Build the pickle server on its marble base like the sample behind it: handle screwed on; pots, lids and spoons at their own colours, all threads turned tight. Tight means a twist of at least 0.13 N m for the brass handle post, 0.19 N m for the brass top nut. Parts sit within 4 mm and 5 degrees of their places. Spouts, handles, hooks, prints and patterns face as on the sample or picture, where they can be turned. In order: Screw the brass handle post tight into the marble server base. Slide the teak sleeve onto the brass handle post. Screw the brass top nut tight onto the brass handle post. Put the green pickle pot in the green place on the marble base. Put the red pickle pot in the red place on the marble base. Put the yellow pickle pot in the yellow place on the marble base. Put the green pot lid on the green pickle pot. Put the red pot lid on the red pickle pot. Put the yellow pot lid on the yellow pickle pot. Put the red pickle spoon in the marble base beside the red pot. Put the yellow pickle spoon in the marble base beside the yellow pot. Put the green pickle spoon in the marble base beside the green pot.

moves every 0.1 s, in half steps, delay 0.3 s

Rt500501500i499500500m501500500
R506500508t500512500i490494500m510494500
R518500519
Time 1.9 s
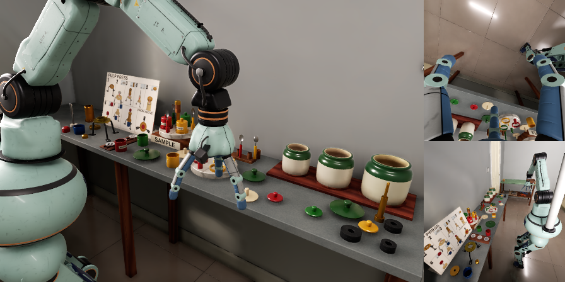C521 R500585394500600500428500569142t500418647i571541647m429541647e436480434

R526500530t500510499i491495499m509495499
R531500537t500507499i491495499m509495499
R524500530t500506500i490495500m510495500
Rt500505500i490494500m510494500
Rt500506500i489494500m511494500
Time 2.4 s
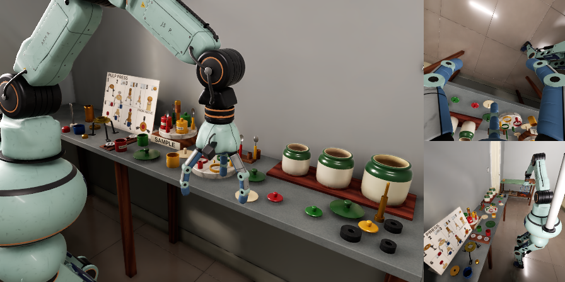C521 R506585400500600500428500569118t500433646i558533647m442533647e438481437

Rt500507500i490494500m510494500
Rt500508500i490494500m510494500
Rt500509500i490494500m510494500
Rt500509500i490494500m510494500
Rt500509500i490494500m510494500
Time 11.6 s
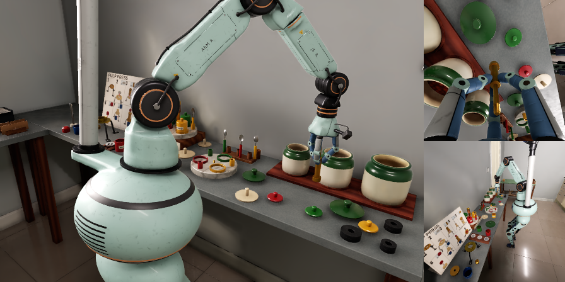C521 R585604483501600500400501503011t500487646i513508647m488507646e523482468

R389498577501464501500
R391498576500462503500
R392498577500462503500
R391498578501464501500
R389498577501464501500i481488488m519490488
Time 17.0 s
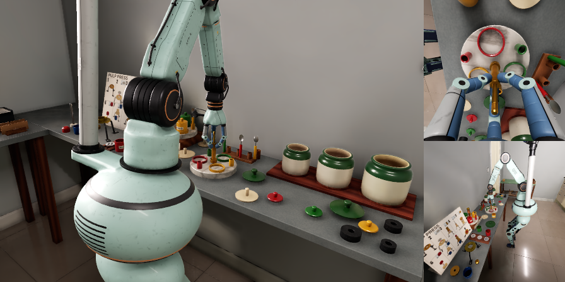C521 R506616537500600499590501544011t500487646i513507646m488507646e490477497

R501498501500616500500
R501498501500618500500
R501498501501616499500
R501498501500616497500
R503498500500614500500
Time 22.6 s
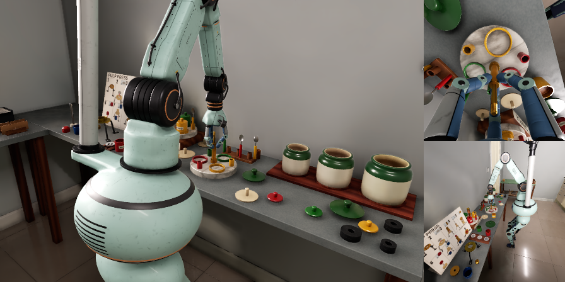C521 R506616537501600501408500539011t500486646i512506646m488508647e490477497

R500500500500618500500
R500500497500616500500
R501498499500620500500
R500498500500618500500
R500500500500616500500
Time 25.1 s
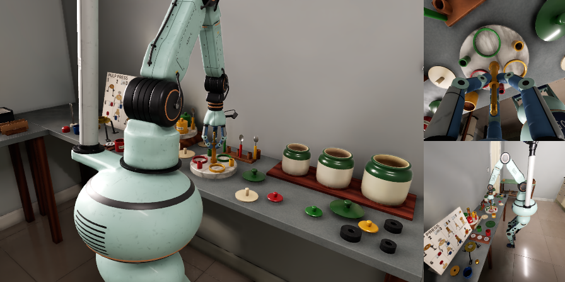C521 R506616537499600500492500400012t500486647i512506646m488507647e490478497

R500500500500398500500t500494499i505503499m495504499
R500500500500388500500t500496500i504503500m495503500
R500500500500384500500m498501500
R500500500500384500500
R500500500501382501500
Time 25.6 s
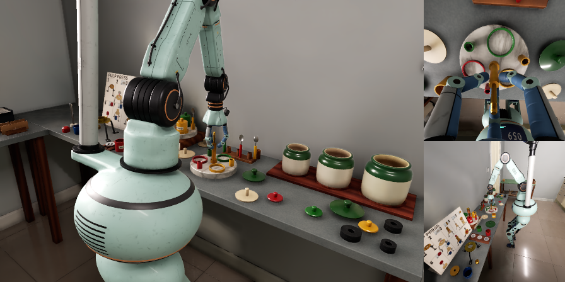C521 R506616537500600500554500416024t500479646i517509646m483510646e490478497

R500500500501384501500t500501500
R500500500500382500500
R500500500500384500500
R500500500499384501500
R500500500500382500500
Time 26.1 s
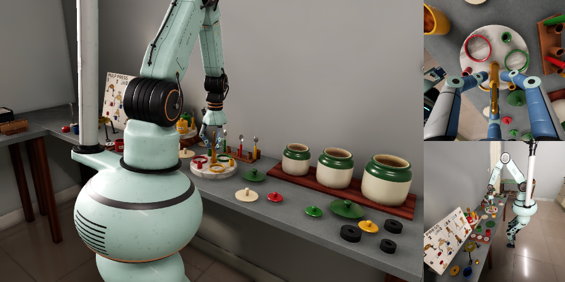C521 R506616537500600500599500511026t500479647i518511646m482511647e490477497

R500500500500384500500
R500500500500384500500
R500500500500384500500
R500500500500384500500
R500500500500384500500
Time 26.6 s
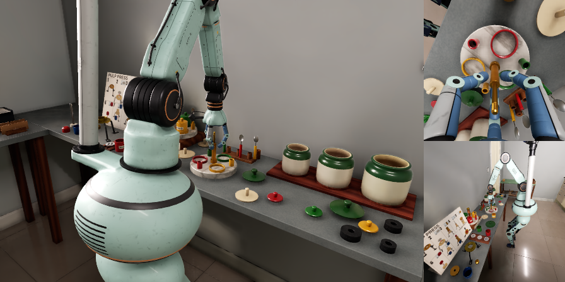C521 R506616537500600500525500597026t500479647i518511646m482511647e490477497

R500500500500384500500
R500500500500380500500
R500500500500382500500
R500500500500384500500
R500500500500384500500
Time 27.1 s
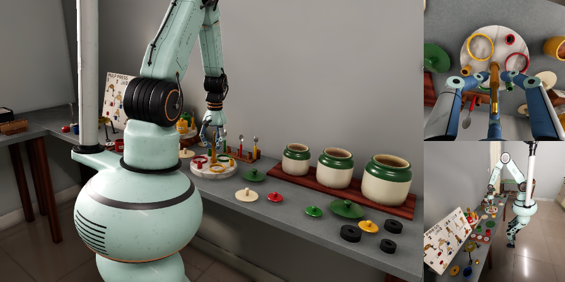C521 R506616537500600500424500565026t500479647i518511646m482511647e490477497

R500500500500382500500
R500500500500382500500
R500500500500392500500
R500500500500434500500
R500500500500476500500
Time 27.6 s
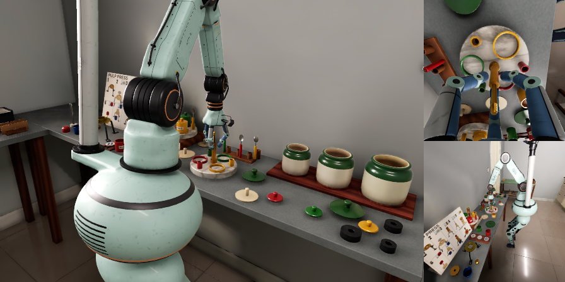C521 R506616537500600501404500472026t500479647i518511646m482511647e490477497

hold
hold
R500500500500502500500t500505500i497498500m504497500
hold
R500500500500504500500t500505500i496498500m504497500
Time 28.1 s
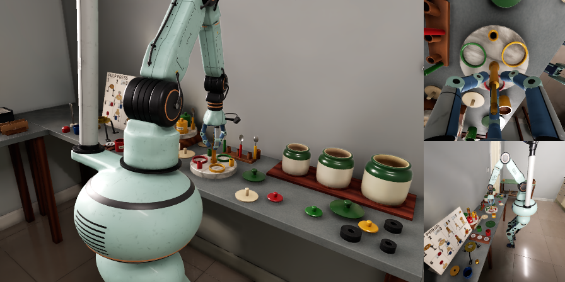C521 R506616537500600500424500435026t500479647i518511646m482511647e490477497

R500500500500508500500t500505500i496498500m504497500
R500500500500520500500t500500499i496498500m504498500
R499500499500538500500t500499500m501500500
R499500499500572500500t500505498i497498498m505497497
R500500500500602500500t500513495i488494493m513492492
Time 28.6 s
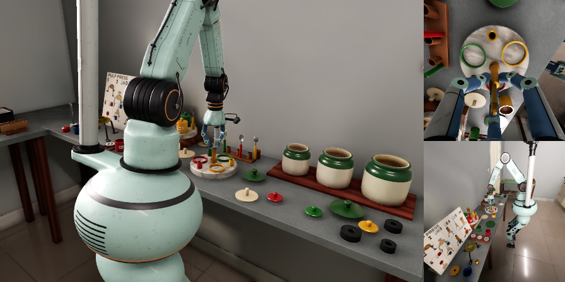C521 R506616537500600500419500442015t500484647i514508647m486508647e490477497

R500502500500616500500t500520490i480490487m521486486
R500500500500616500500t500520489i478488485m523485484
R500500500500616500500m522484484
R500500500500616500500
R500500500500616500500
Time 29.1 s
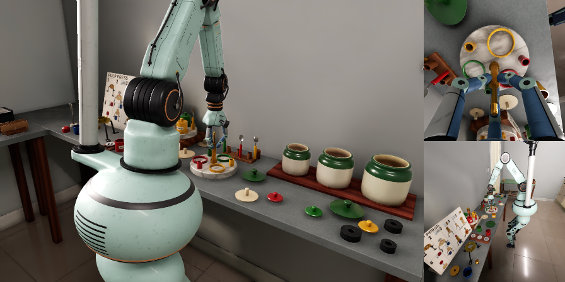C521 R506616537500600501402500518011t500486646i512507645m489508646e490477497

R500500500500616500500m521484484
R500500500500620500500
R500500500500620500500
R500500500500618500500
R500500500500618500500
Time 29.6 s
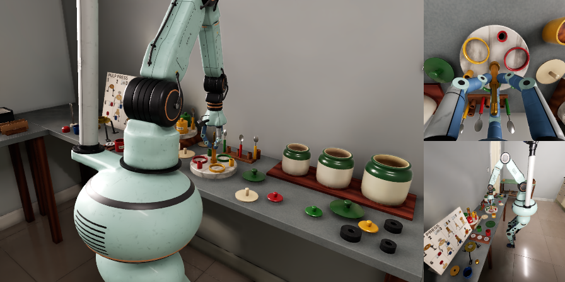C521 R506616537501600500471500596011t500486646i512507645m489508646e490478497

R501500499500618500500
R501500499500618500500i479489486m521483484
R499500499500618500500
R499500499500618500500
R501500499500616500500
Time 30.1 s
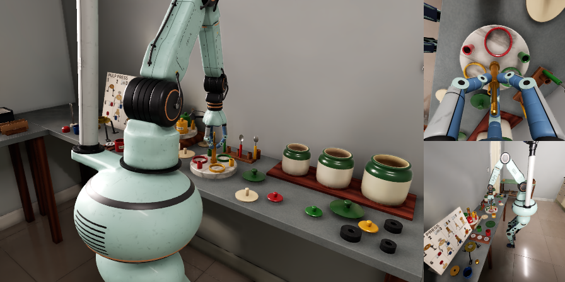C521 R506616537500600500573500569011t500486646i512506645m489508646e490478498

R501500499500618500500m520482484
R499500499500618500500
R499500499500616500500
R499500499500618500500
R499500499499616499500
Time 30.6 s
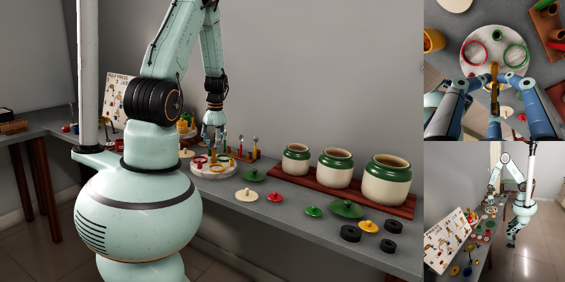C521 R506616537500600500594500465011t500486646i512506645m489508646e490478498

R499500499499616499500
R500500500500610500500
R500500500500568500500
hold
R499498499500504500500
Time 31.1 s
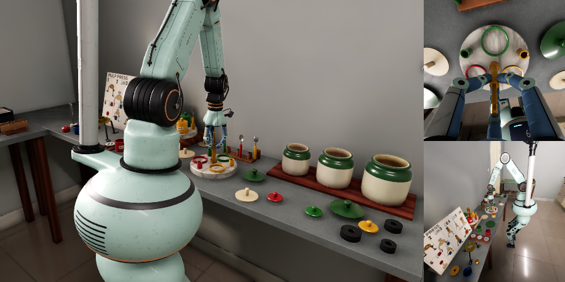C521 R506616537499600500512500401011t500486646i512507645m489507646e490478498

Ri478489486m519482484
Rt500515492i483492490m516487489
R500500500499498499500t500505498i494497497m505495497
R500500500499494499500t500499500i501501500m499501500
R500500500500478500500t500497500i503502500m498502500
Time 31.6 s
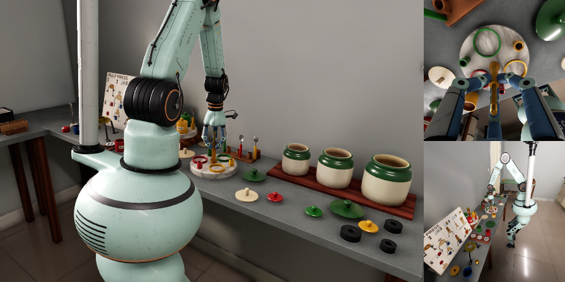C521 R506616537499600500491500400011t500486646i512506645m488507646e490478497

R500500500501458501500t500495500i504502500m496502500
R500500500500428500500t500495500i505503501m495503500
R501500501500398500500i503502501m496502500
R501500501500386500500
R500500500500382500500
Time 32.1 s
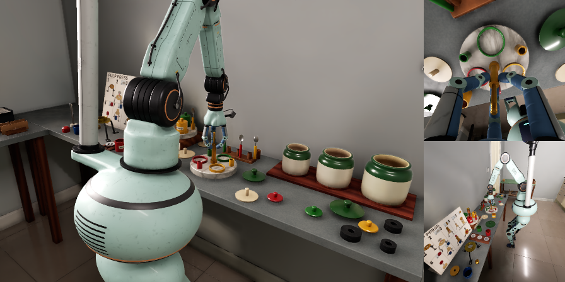C521 R506616537499600500515500401020t500481647i515509646m485509646e490478497

R500500500500382500500i501500500
R500500500500384500500
R500500500499382501500
R500500500499382501500
R500500500501384501500
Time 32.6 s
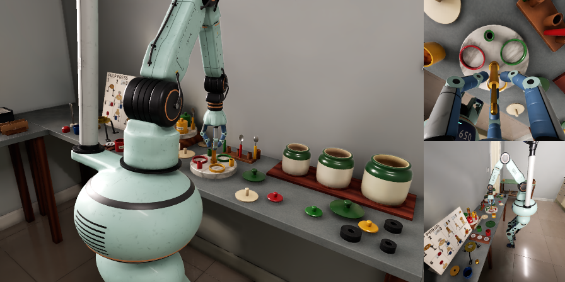C521 R506616537500600500594500466026t500479647i518510646m482511646e490478498

R500500500501382501500
R500500500500384500500
R500500500500384500500
R500500500500384500500
R500500500500384500500
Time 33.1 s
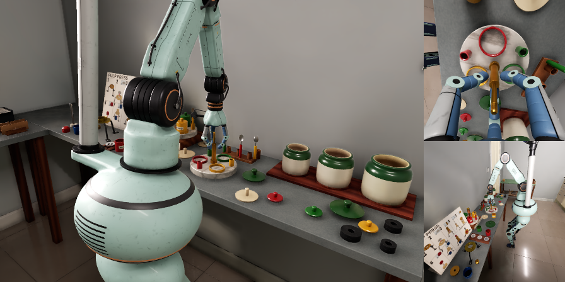C521 R506616537500600500572500570026t500479647i518510646m482511646e490478498

R500500500500382500500
R500500500500384500500
R500500500500384500500
R500500500500380500500
R500500500500382500500
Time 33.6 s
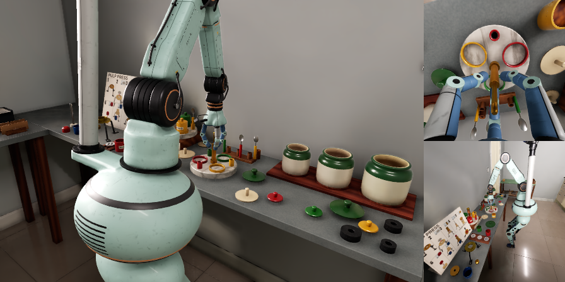C521 R506616537500600500460500592026t500479647i518510646m482511646e490478497

R500500500500384500500
R500500500500382500500
R500500500500384500500
R500500500500384500500
R500500500500390500500
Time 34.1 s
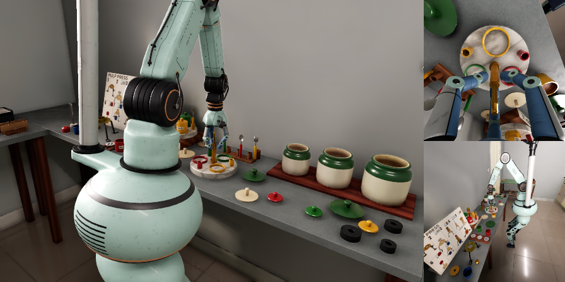C521 R506616537500600501400500505026t500479647i518510646m482511646e490478497

R500500500500432500500
hold
hold
hold
Rt500505500i496498500m504497500
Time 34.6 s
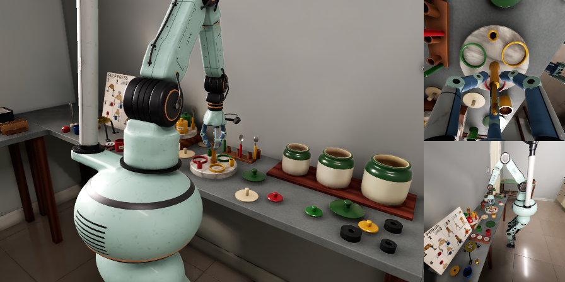C521 R506616537500600500424500436026t500479647i518510646m482511646e490478497

R500500500500502500500
R500500500500504500500t500505500i496498500
R500500500500506500500t500505500i496498500m504498500
R500500500500520500500t500505500i496498500m504498500
R500500500500538500500t500501500i499500500m501500500
R500500500500572500500t500508496i491495495m509494495
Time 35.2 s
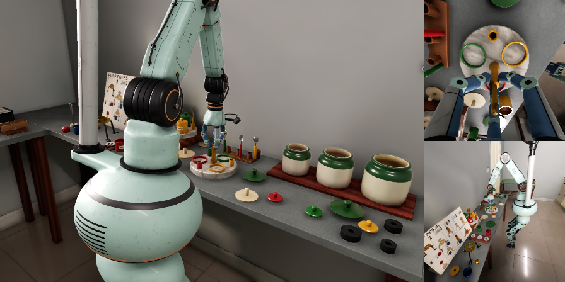C521 R506616537500600500422500438016t500485647i514508647m486508647e490478497

R500500500500602500500t500515491i482490488m517489488
R500500500500612500500t500520488i476487483m522485483
R500500500500616500500t500518489m521486485
R500498500500618500500
R500498500499618499500i477489485
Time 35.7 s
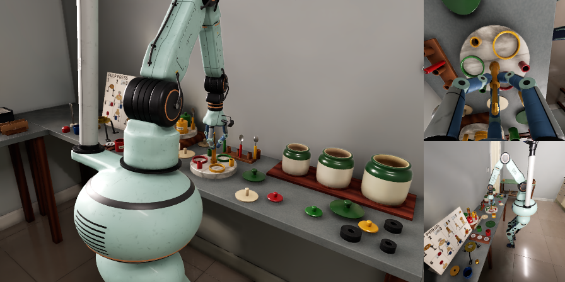C521 R506616537500600501400500495012t500487646i513506646m488508646e490478497

R500498500499618499500
R500498500500618500500
R500498500500618500500
R500498500500616500500
R500498500501616499500i476489484m520485485
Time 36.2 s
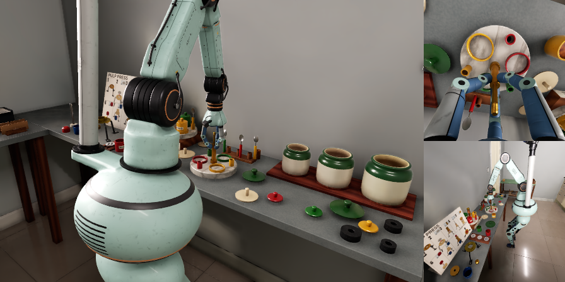C521 R506617537501600500451501587011t500487646i513506646m489508646e490478498

R501498501501620499500
R501498501500618500500
R501498501500616500500
R501498501500618500500
R501498501500618500500
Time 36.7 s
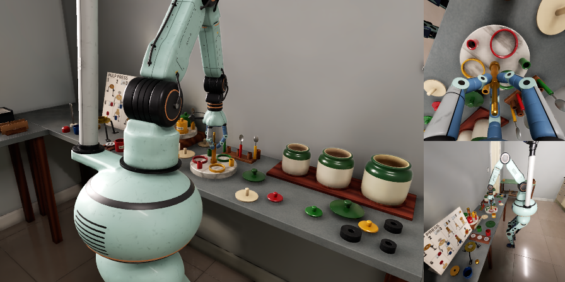C521 R506617537500600500556500583011t500487646i513506646m489508645e490478498

R501498501500618500500
R500498500500618500500
R501498499500620500500
R503498500499620499500i477490485m520485486
R500498500499618499500
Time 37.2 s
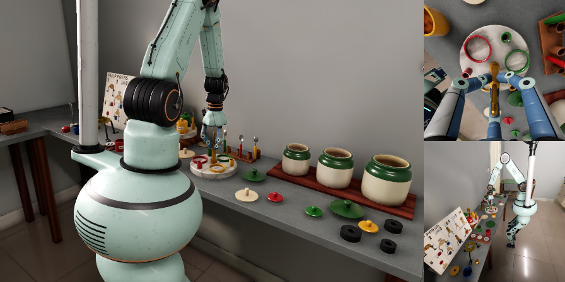C521 R506617537499600499599500487011t500487646i512506646m488507646e490478498

R500498500501616499500
R501498499501616499500
R501498499500610500500
R500498500500570500500
R500498500500526500500
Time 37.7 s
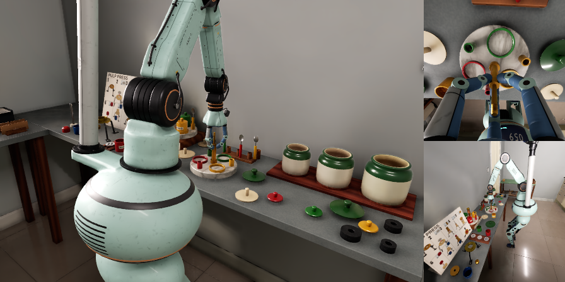C521 R506617537500600500533501406011t500487646i512506646m488507646e490478498

hold
hold
hold
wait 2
R501496499
hold
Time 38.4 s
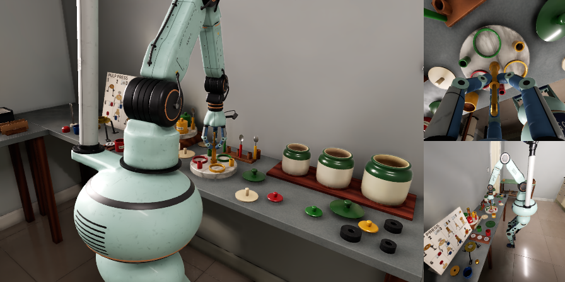C521 R506617537499600501491500400011t500487646i512507646m488507646e490478498

hold
R500496500500498500500t500514493i482492490m516488490
R500496500500494500500t500505498i494497497m506496497
R500496500500480500500t500499500i501500500m499500500
R500498500500460500500t500497500i503501500m498502500
R500498500500426500500t500496499i504502499m497502499
R500500500500398500500
R500500500500386500500i502501500
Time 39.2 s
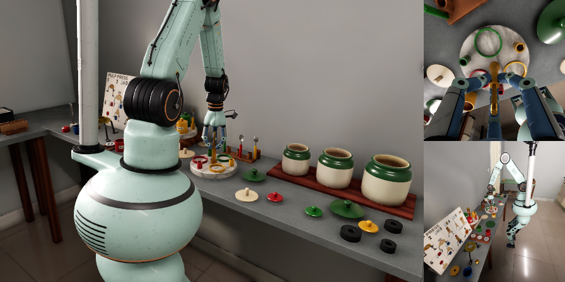C521 R506616537499600500498500400014t500485647i513507646m486507646e490478497

R499500499500382500500t500498501i501501501m498501501
R499500499500382500500t500498501i501501501
R500500500500384500500
R500500500500382500500t500499500m499501500
R500500500500382500500i501501500
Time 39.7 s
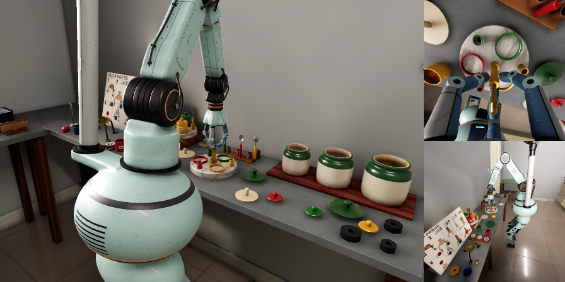C521 R506616537500600500584500446023t500481646i517510646m483510646e490478498

R500500500499382501500
R500500500499382501500
R500500500500384500500
R500500500500382500500
R500500500500384500500
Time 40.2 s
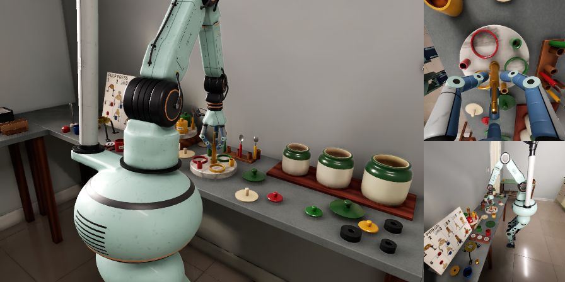C521 R506616537500600499591500542025t500479647i518510646m482510646e490478498

R500500500500382500500
R500500500500382500500
R500500500499384501500
R500500500499384501500
R500500500500382500500
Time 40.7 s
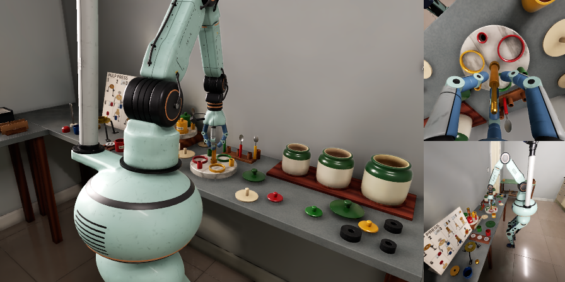C521 R506616537501600500502500600026t500479647i518511646m482511646e490478497

R500500500500382500500
R500500500500384500500
R501500499500382500500
R501500499500382500500
R500500500500384500500
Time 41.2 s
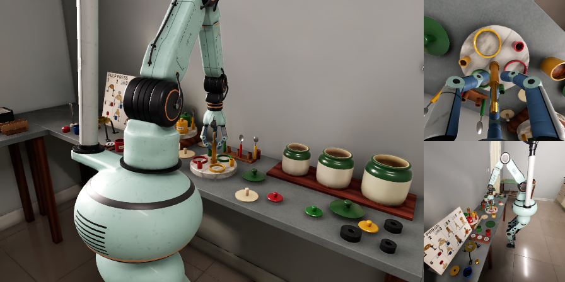C521 R506616537500600500412500548026t500479647i518511646m482511646e490478497

R500500500500390500500
R500500500500430500500
hold
hold
hold
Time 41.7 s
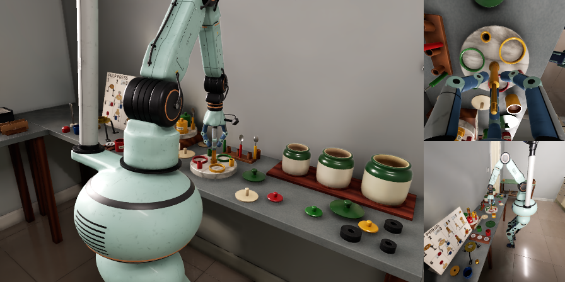C521 R506616537500600500417500444026t500479647i518511646m482511646e490478497

hold
hold
R500502500
hold
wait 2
Rt500505500i496498500m504498500
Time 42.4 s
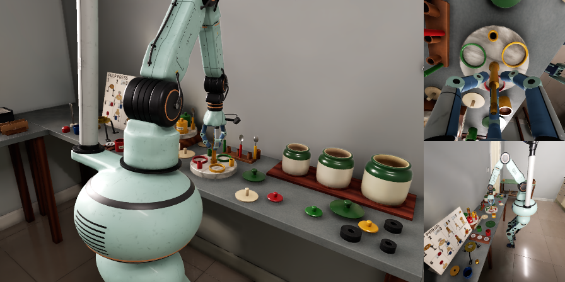C521 R506617537500600500423500436026t500479647i518511646m482511646e490478497

R501500501500502500500
Rt500505500i496498500m504498500
R500500500500506500500t500505500i496498500m504498500
R500500500500520500500t500505500i496498500m504497500
R500500500500538500500t500499500i496497500m499500500
R499500499500572500500t500507496i492495495m508494495
R499500499500602500500t500514492i484491489m517489489
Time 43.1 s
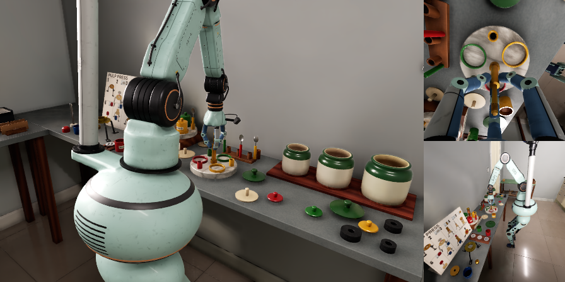C521 R506617537500600500422501438016t500485647i514508646m486509647e490478498

R499500501500612500500t500516492i482492489m518488489
R499500501500616500500t500517491i481491488m519488488
R500500500500618500500t500518490i478490486m520486486
R500498500500616500500t500519489i477490485m521486485
R500498500500616500500m521485485
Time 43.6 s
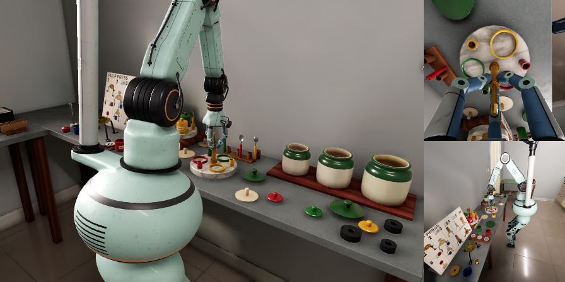C521 R506617537500600500400500506012t500486646i513506646m488508646e490478498

R501500501500618500500
R501498501500616500500
R501498501500618500500
R501500501500618500500
R501498501500616500500
